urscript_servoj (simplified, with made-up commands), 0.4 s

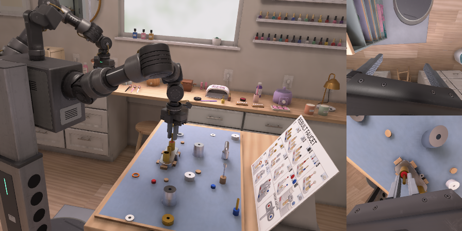R joints 25 119 -38 129 -66 14 -52, 244 -571 94, 0 0 -100, -19 -98 0, 18. L joints 147 -10 -132 99 -28 48 -156, 456 -20 219, 0 0 -100, 0 100 0, 110. Torso joints 706. Base. Camera -749 -1034 619, 84 40 -36, 44 -89 6
right: servoj([0.4433, 2.0798, -0.6585, 2.2513, -1.1558, 0.2524, -0.9124])
right: rq_move(212)
left: servoj([2.5589, -0.1714, -2.3122, 1.7208, -0.4806, 0.8375, -2.7148])
left: rq_move(0)
set_torso([0.706])
set_base([0.000, 0.000, 0.0000])

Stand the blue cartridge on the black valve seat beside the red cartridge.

right: servoj([0.4439, 2.1011, -0.6318, 2.2506, -1.1663, 0.2848, -0.9130])
right: rq_move(213)
left: servoj([2.5595, -0.1699, -2.3121, 1.7230, -0.4804, 0.8362, -2.7147])
set_base([0.000, 0.000, -0.0002])
